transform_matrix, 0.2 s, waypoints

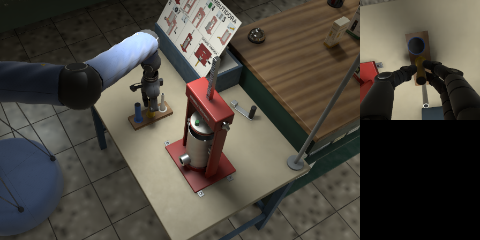R 795 28 89, -1 0 -100, -32 95 0, 9, tips 0 -18 177, 15 15 178, -15 13 179. Base. Camera 847 -966 1387, 5 58 -81, 100 0 5
matrix: -0.947 -0.320 -0.008 0.795 -0.320 0.947 0.000 0.028 0.007 0.003 -1.000 0.089; gripper: 0.009; thumb: 0.000 -0.018 0.177; index: 0.015 0.015 0.178; middle: -0.015 0.013 0.179
base: 0.000 0.000 0.000

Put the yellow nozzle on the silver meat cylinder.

matrix: -0.947 -0.320 -0.008 0.796 -0.320 0.947 0.000 0.029 0.007 0.003 -1.000 0.090; gripper: 0.000; thumb: 0.000 0.001 0.168; index: 0.015 0.002 0.172; middle: -0.015 0.002 0.173
